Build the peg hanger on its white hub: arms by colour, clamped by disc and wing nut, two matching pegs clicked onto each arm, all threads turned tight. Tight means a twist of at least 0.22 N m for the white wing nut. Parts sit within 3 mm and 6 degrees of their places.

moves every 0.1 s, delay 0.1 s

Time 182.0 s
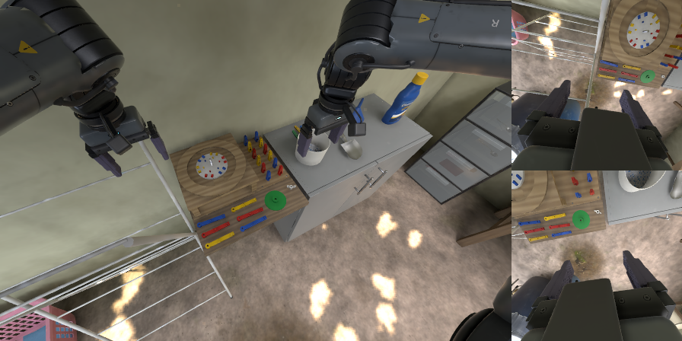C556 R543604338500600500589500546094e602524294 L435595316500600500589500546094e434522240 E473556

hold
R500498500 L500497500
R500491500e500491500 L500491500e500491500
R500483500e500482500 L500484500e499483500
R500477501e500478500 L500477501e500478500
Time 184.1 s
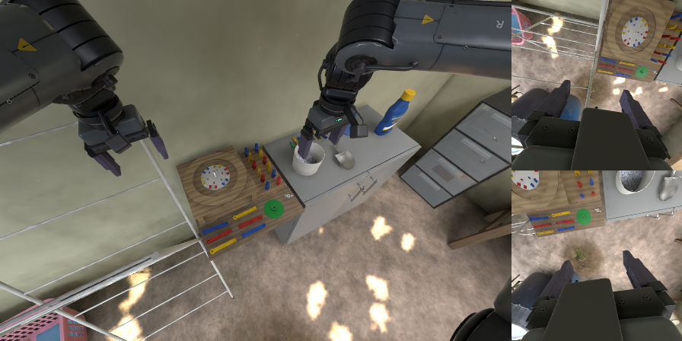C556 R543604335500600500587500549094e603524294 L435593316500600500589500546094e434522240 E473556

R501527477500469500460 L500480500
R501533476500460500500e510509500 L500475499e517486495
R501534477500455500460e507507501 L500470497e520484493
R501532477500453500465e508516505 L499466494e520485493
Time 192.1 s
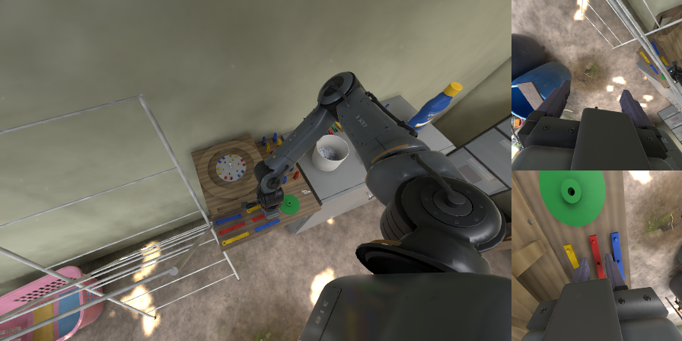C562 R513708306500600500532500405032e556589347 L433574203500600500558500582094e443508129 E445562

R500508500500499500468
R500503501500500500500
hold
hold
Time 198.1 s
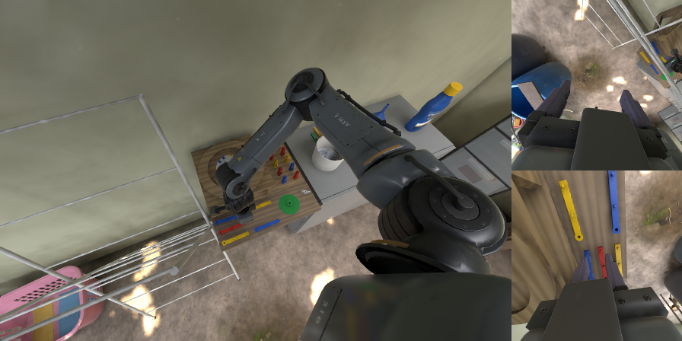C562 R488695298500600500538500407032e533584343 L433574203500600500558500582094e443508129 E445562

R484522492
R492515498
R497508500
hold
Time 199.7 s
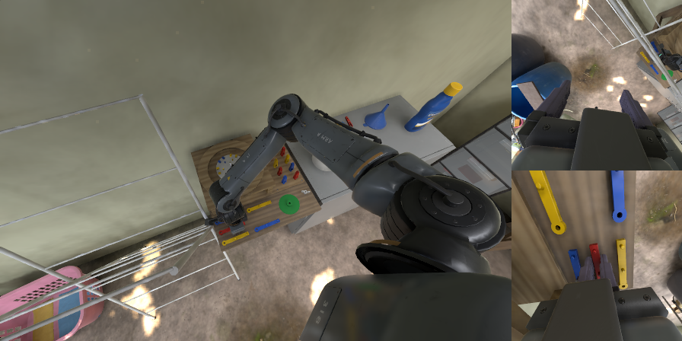C562 R482711294500600500538500407014e524596336 L433574203500600500558500582094e443508129 E445562

R500499500
R500494500
R500487500500501500500
R501477500500506500500
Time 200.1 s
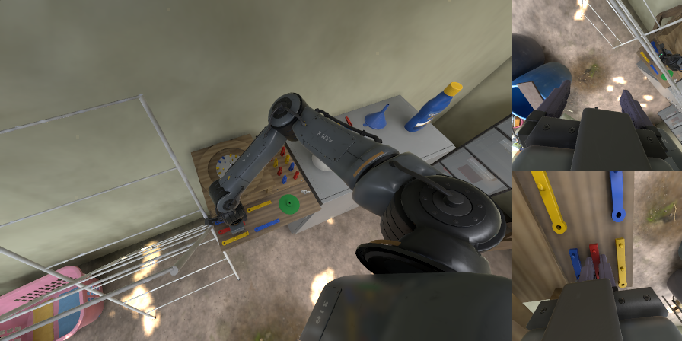C562 R482709294500600500537500407013e524596336 L433574203500600500558500582094e443508129 E445562

R502469500500513500500e505483508
R506462501500524499500
R509458502500534499500
R512459505500540500500
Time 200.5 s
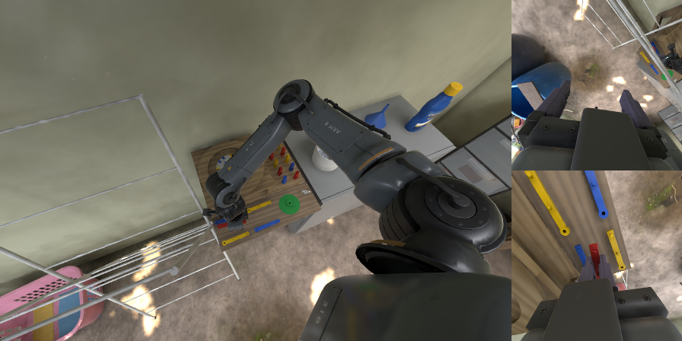C562 R483695294500600500511500401013e527589340 L433574203500600500558500582094e443508129 E445562

R513463507500543500500
R512467513500544499500e522484511
R510471519500544499500e520477510
R504478526500544500500e520477509
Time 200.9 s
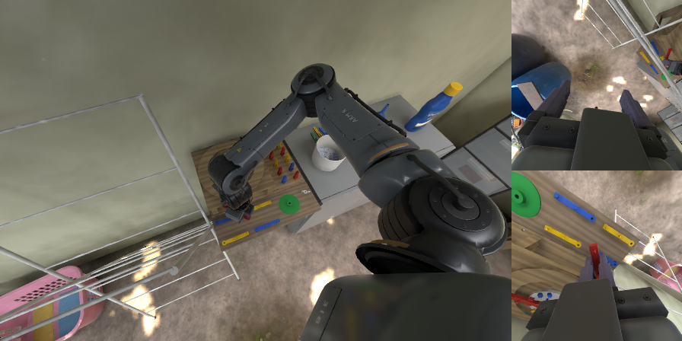C562 R489679299500600500448500414013e536583345 L433574203500600500558500582094e443508129 E445562

R498487531500544500500e518487506
R490495534500544500500e511494503
R483501535500543500500
R476506532500539500500
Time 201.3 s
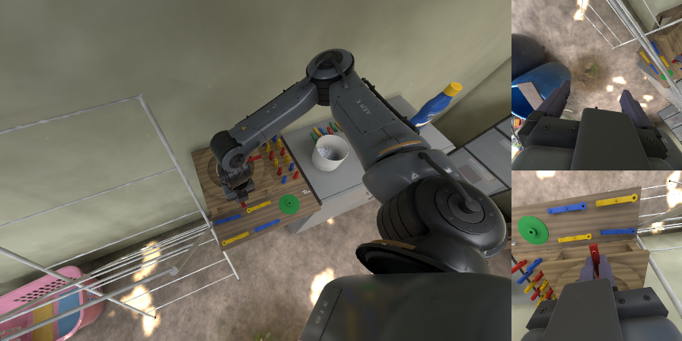C562 R486674313500600500406500465013e543576347 L433574203500600500558500582094e443508129 E445562

R473509528500535500500
R473509521501526500500
R476509514501516500500
R483508508500507501500
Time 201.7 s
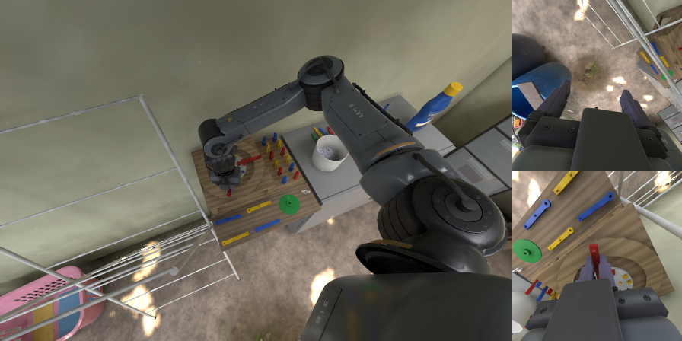C562 R475678324501600500401501511013e539579346 L433574203500600500558500582094e443508129 E445562

R491506504500502501500
R497503501
hold
R499500500
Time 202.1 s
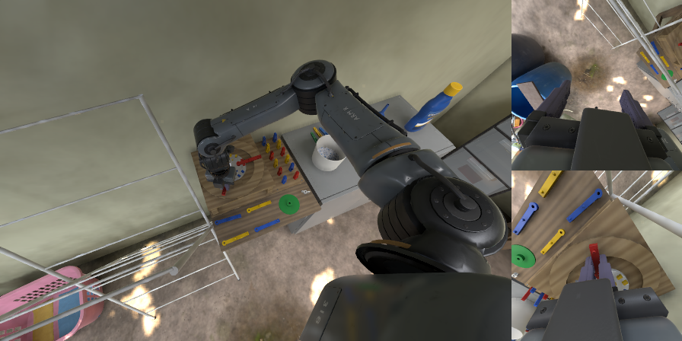C562 R472680325500600500401500515013e535580345 L433574203500600500558500582094e443508129 E445562

hold
R500500500
R500503500
R500506500
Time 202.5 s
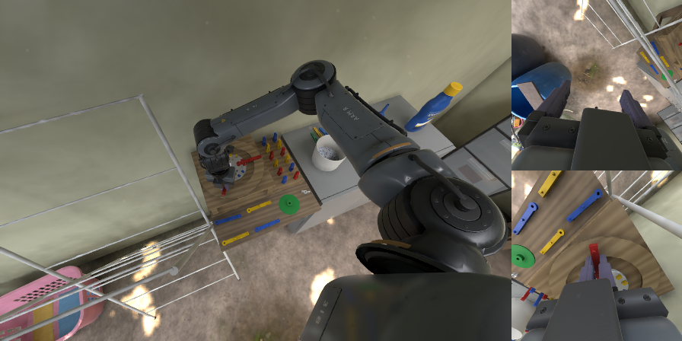C562 R471680325500600500401500515013e535580345 L433574203500600500558500582094e443508129 E445562

R500507500
R500507500
R500507500
R500507500
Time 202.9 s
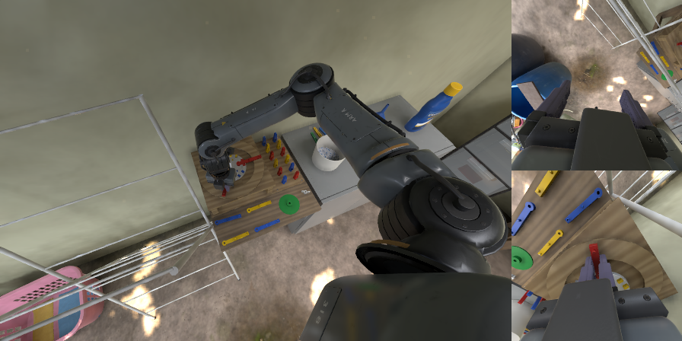C562 R471683325500600500401500515013e535582344 L433574203500600500558500582094e443508129 E445562

hold
hold
R500501500500501500519
hold
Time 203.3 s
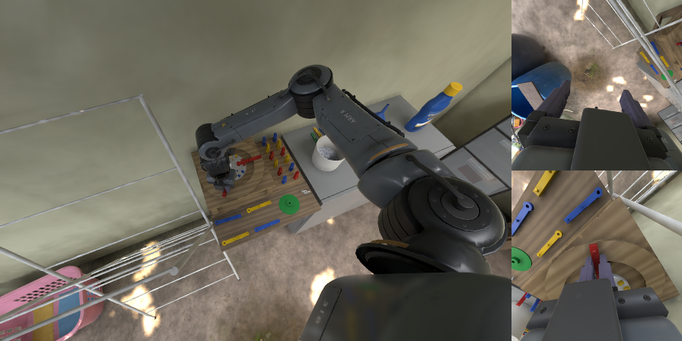C562 R471684325500600500401500515013e534583344 L433574203500600500558500582094e443508129 E445562

hold
hold
hold
hold
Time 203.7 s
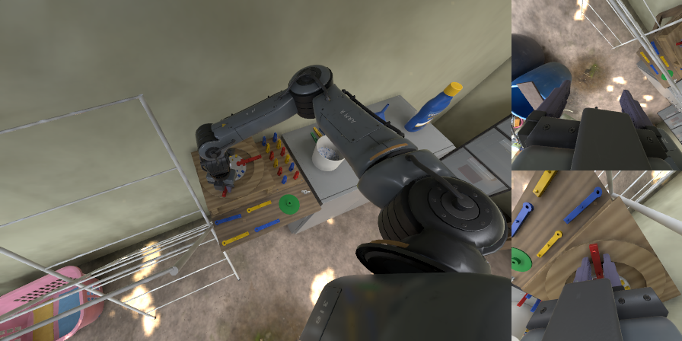C562 R471684325500600500401500515032e534583344 L433574203500600500558500582094e443508129 E445562

R500498500
R500490499
R503481498500500500494
R512475492
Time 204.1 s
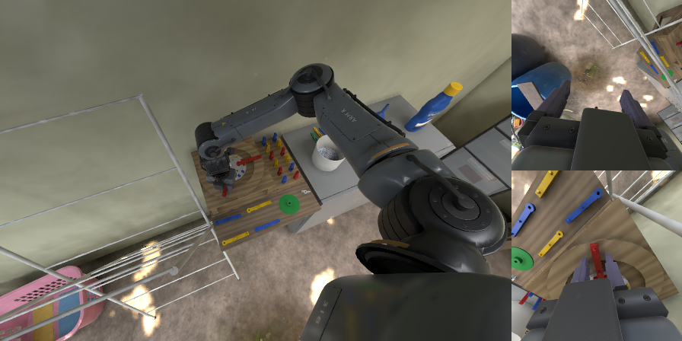C562 R471681325500600500401500516032e535582344 L433574203500600500558500582094e443508129 E445562

R523475484500498499500e518486507
R535485475500494499500e522490507
R544497468500489499500e525499506
R548509465499485500500e525505504
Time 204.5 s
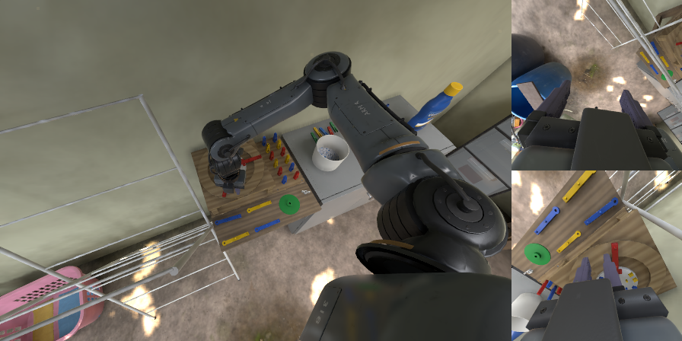C562 R483673317500600501400500509026e542577347 L433574203500600500558500582094e443508129 E445562

R547517466499482500500
R544524469500481499500
R541530471500481499500
R533536475500483500500
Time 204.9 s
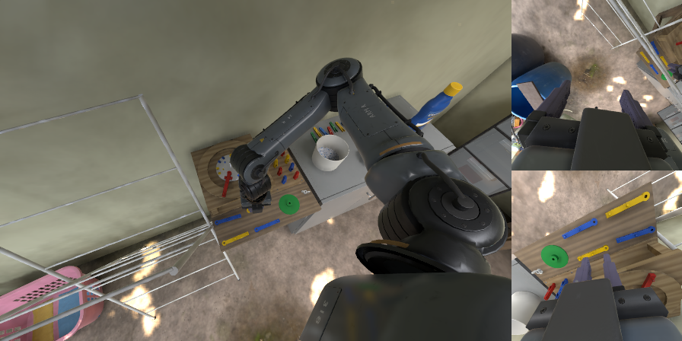C562 R503681302500600501402500482026e551581348 L433574203500600500558500582094e443508129 E445562

R526540482500486500500
R515538490499489500500e501517496
R506532495499493500500e498514496
R501521499e498510497
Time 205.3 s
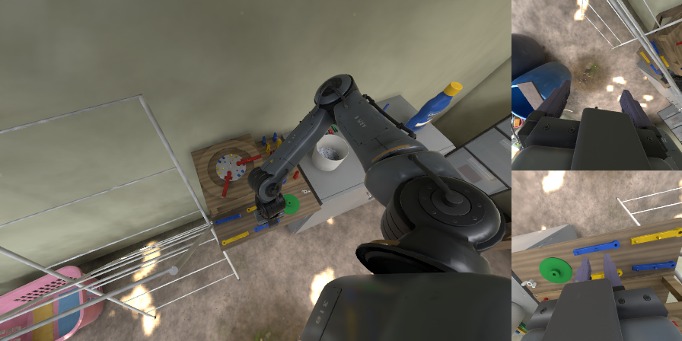C562 R513698296501600500407500463026e553591347 L433574203500600500558500582094e443508129 E445562

R501512500
R500505501
hold
hold
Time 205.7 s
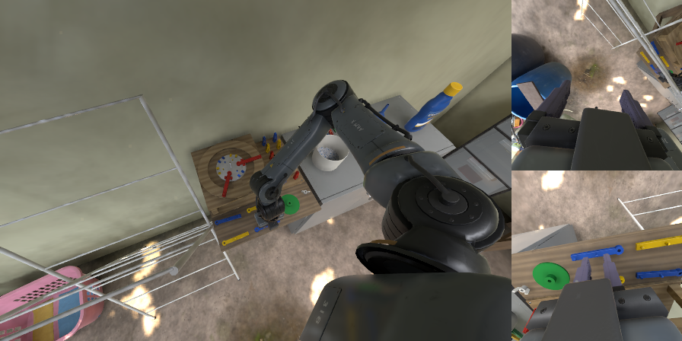C562 R513703295500600500408500462026e553594345 L433574203500600500558500582094e443508129 E445562

hold
hold
R500510500
R500519500
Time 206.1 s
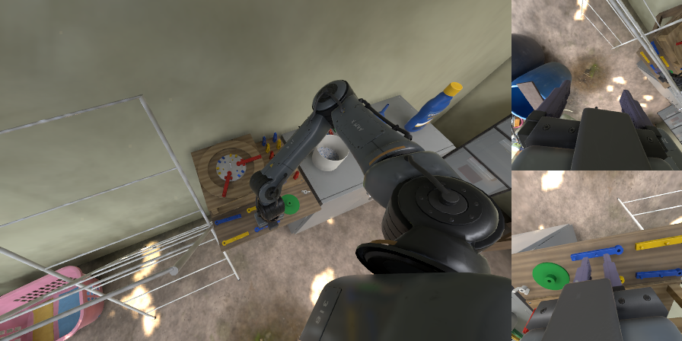C562 R513703295500600500408500462026e553594345 L433574203500600500558500582094e443508129 E445562

R501516499
R500509499500500501474
hold
hold
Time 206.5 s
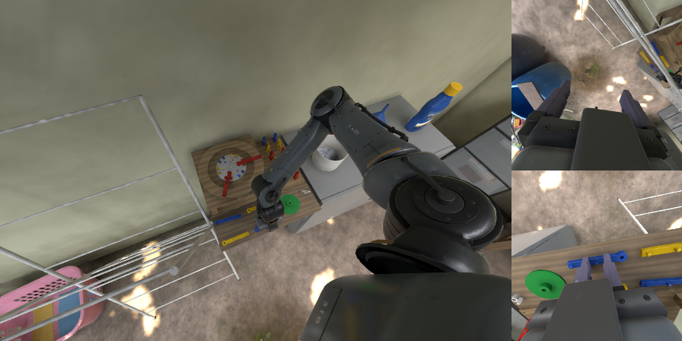C562 R513709295500600500408500462026e552597344 L433574203500600500558500582094e443508129 E445562

hold
hold
hold
R500499501
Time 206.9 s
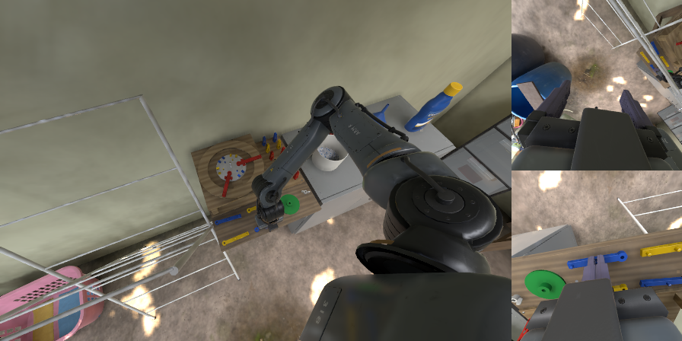C562 R513709295500600500408500462005e553597344 L433574203500600500558500582094e443508129 E445562

R500494501
R500486500
R499476500500497500500
R498467503501493499500
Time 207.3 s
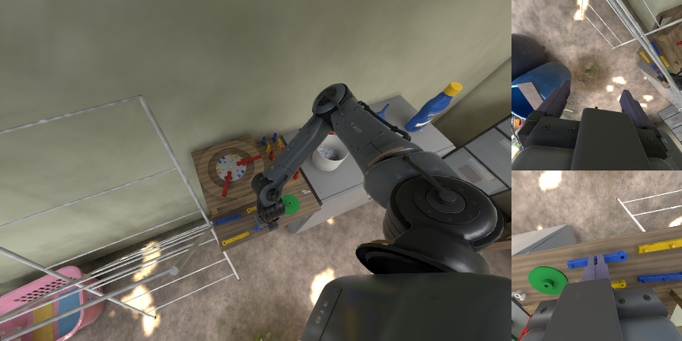C562 R513705295500600500408499461005e553596345 L433574203500600500558500582094e443508129 E445562

R492458510501485499500
R485453518500478500500e502467508
R479456527500472500500
R474463533500468499500
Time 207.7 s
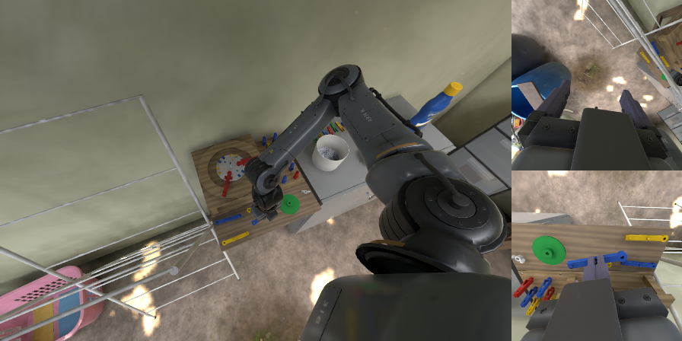C562 R508686301499600500421500439005e554585348 L433574203500600500558500582094e443508129 E445562

R471470536500466499500
R469474538500464500500
R469478540500463500500
R469481540500462500500e487482500
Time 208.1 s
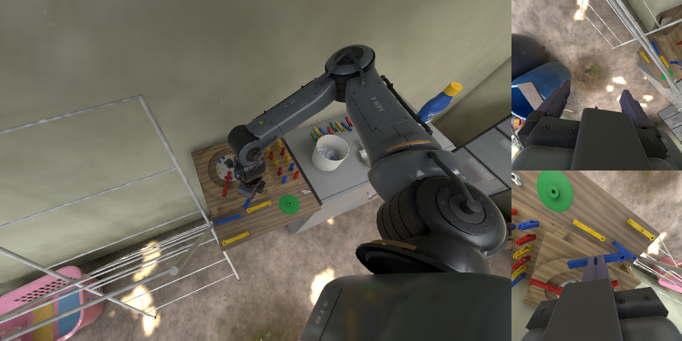C562 R496673317500600500463500407005e554575349 L433574203500600500558500582094e443508129 E445562

R468484540500462500500
R467486541501462500500
R466488541501463501500
R466491542500464501500
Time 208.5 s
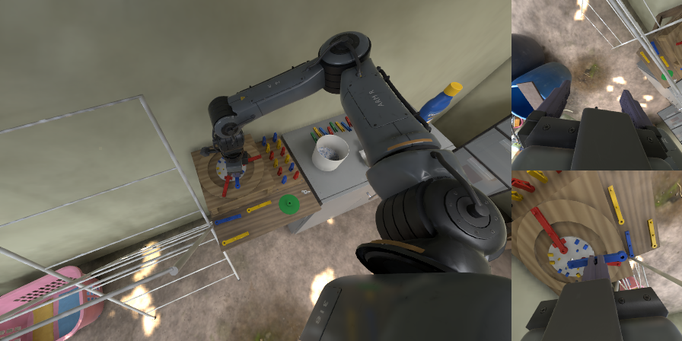C562 R481666335500600500519500402005e548568349 L433574203500600500558500582094e443508129 E445562

R466495544500465500500
R465500544501467500500
R466509542501472500500
R472518537501477500500
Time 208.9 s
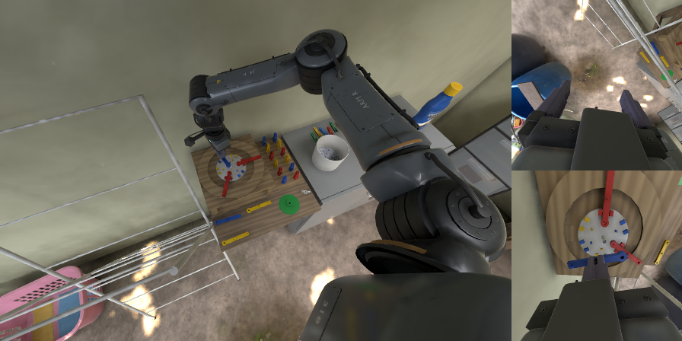C562 R466665354500600500564500423005e535566345 L433574203500600500558500582094e443508129 E445562

R482526524501485500500
R491528511500492500500
R498523504
R500514501
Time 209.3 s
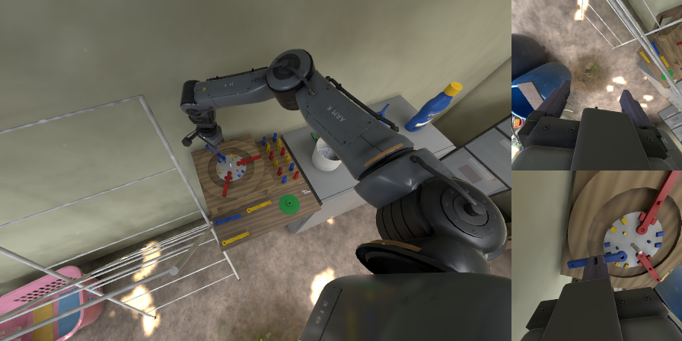C562 R459675363501600500578499437005e521572340 L433574203500600500558500582094e443508129 E445562

R500506500501500501500
hold
R501500500500500500500
hold
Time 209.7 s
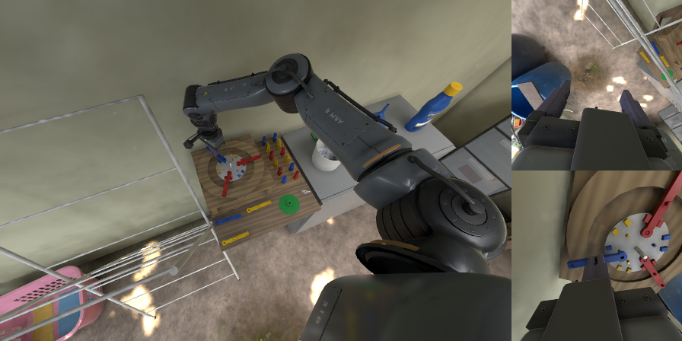C562 R459678363500600501578501438005e521574339 L433574203500600500558500582094e443508129 E445562

R500501500
R500503500
R500506500
R500507500
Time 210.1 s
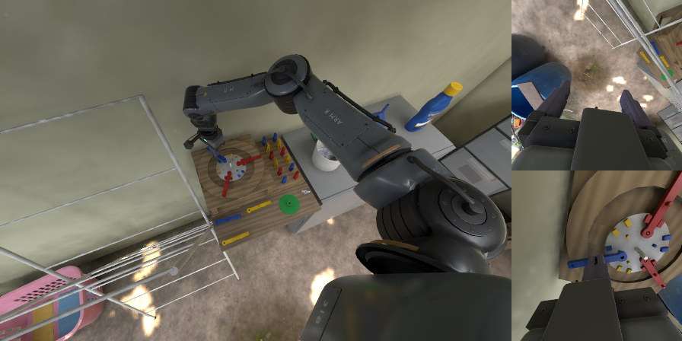C562 R459679363500600500578500438005e520574339 L433574203500600500558500582094e443508129 E445562

R500507500
R500507501
R500507500
hold
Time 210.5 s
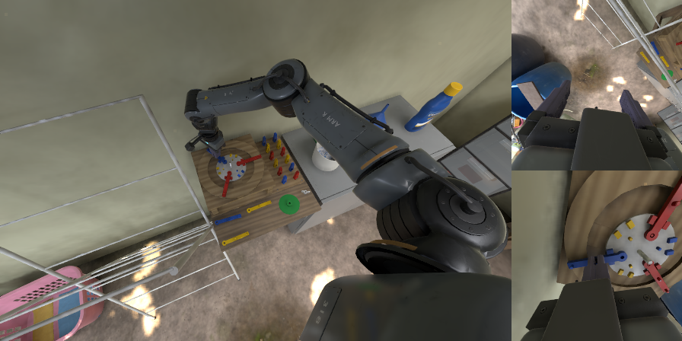C562 R459682363500600500578500438005e520576338 L433574203500600500558500582094e443508129 E445562

hold
R500501500500500500519
hold
hold
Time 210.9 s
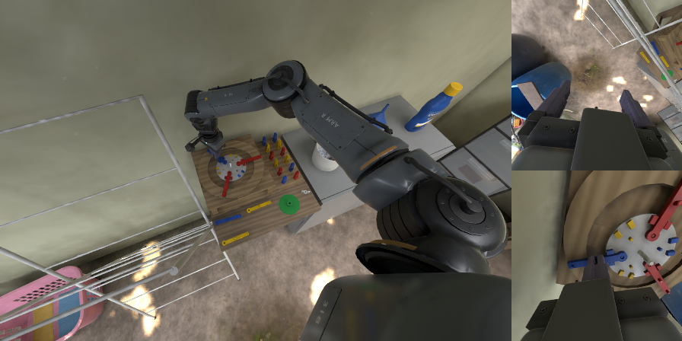C562 R459682363500600500578500438005e519577338 L433574203500600500558500582094e443508129 E445562

hold
hold
hold
R500498500
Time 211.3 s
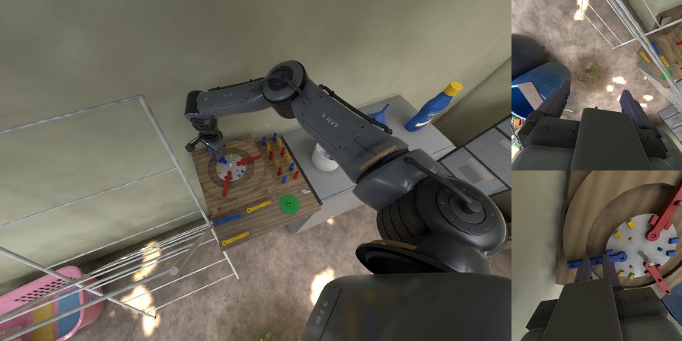C562 R459683363500600500578500438024e519577338 L433574203500600500558500582094e443508129 E445562

R501490499500499500500
R502481496500498500500
R504472488500495500503e513476507
R508467476500491499500
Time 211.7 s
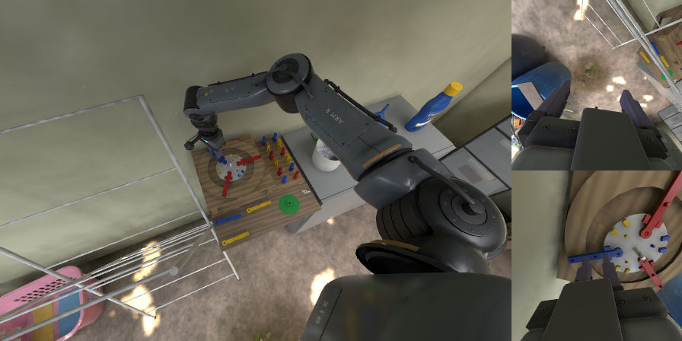C562 R460677362500600500580500439024e521574339 L433574203500600500558500582094e443508129 E445562

R512471462501487499500
R515479451501484499500
R517488445501482499500
R516496443502480499500
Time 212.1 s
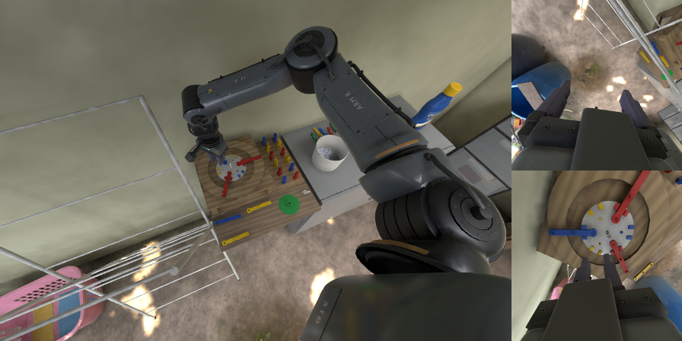C562 R465666344501600502591500458027e530563343 L433575203500600500558500582094e443508129 E445562

R515504442502479499500
R514511442502478499500
R512518444502478499500
R510524447502479499500e474509489
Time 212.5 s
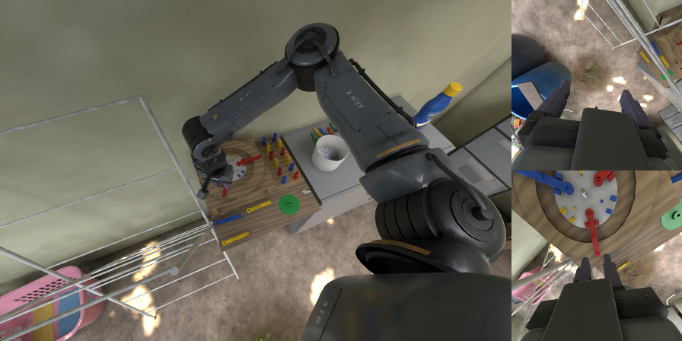C562 R472668319500600506599501489027e530562343 L433574203500600500558500582094e443508129 E445562

R507533453501480499500
R504541461501481500500
R500547476501484501500
R496549492501488501500
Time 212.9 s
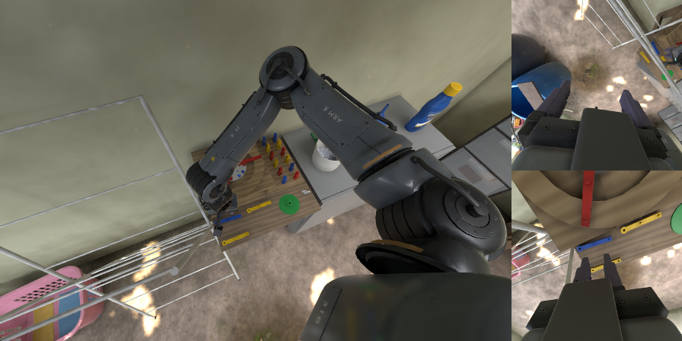C562 R474684300499600509598500519027e518569338 L433574203500600500558500582094e443508129 E445562

R494542503501492500500
R495532507500496500500
R497521506
R499512503
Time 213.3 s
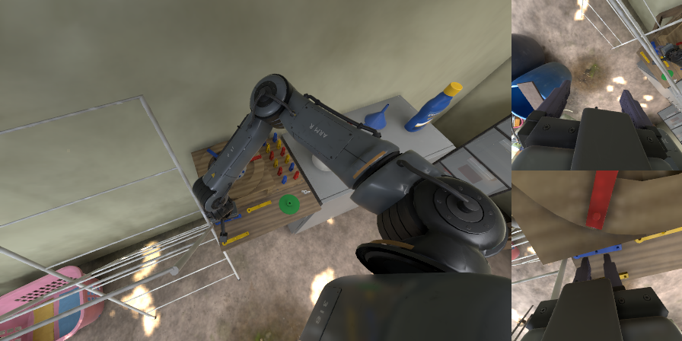C562 R472701301498600509596500529027e513581333 L433574203500600500558500582094e443508129 E445562

hold
hold
hold
hold
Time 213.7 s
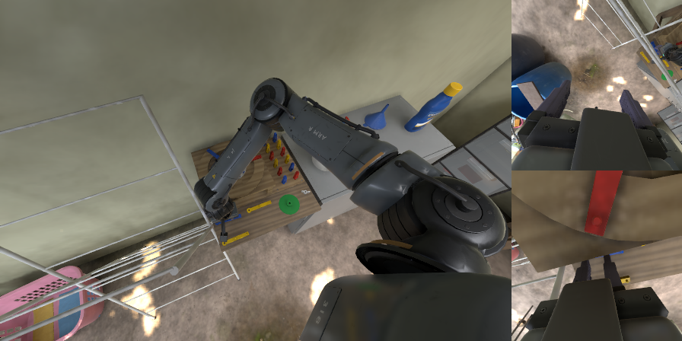C562 R472703301497600509596500529027e513583333 L433574203500600500558500582094e443508129 E445562

R500510500500499500500
R500519500
R501517499
R500509500500500500473
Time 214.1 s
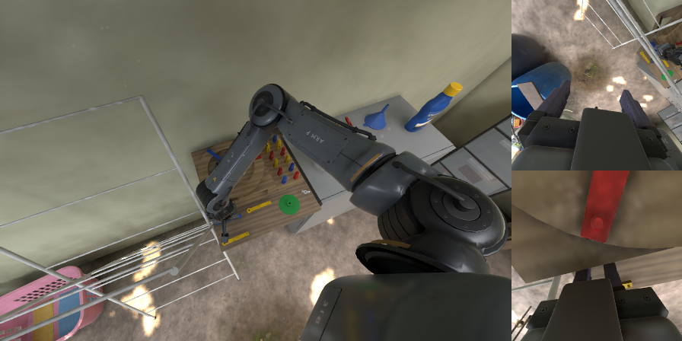C562 R472708301498600509596500529027e512586332 L433574203500600500558500582094e443508129 E445562

hold
hold
R500500500
hold
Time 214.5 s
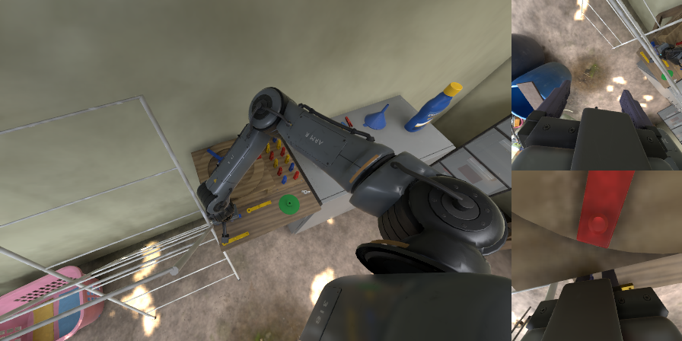C562 R472709301498600509596500530013e512587331 L433574203500600500558500582094e443508129 E445562

hold
R500499500
R500494500
R500486500
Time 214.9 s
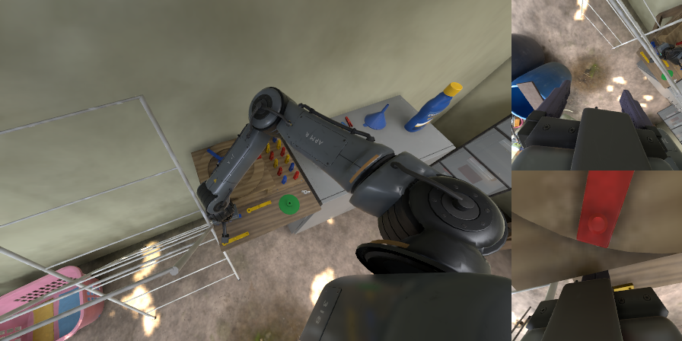C562 R472709301498600509596500530005e512587331 L433574203500600500558500582094e443508129 E445562

R500475500
R501464499500501500500
R505451498500506500500
R510442500500512500500
